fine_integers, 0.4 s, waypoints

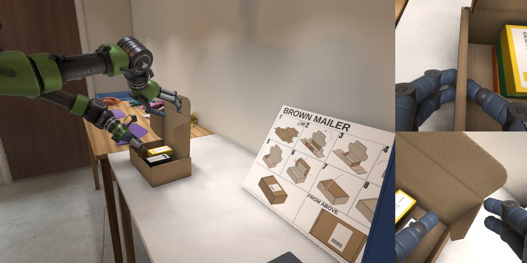R 528 -62 1025, 74 12 -66, 52 -73 45, 52, tips 0 -35 146, 12 34 147, -12 34 147. L 489 127 830, 68 0 -73, -1 -100 0, 3, tips 0 9 144, 12 -11 145, -12 -11 145. Base. Camera 195 -787 1222, 49 81 -32, 85 -52 -1
52826,-6220,102504,24806,10530,11932,5175,0,-3496,14550,1151,3378,14678,-1151,3399,14688,48864,12724,82965,-29232,111,-11486,297,0,926,14362,1152,-1097,14538,-1151,-1063,14538,0,0,0

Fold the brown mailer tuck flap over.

59116,-712,108535,16899,16179,8691,5183,0,-3560,14517,1152,3414,14683,-1152,3432,14693,48590,12763,81793,-29362,136,-11248,0,0,-1551,12979,1152,898,13565,-1152,895,13623,13,-2,0
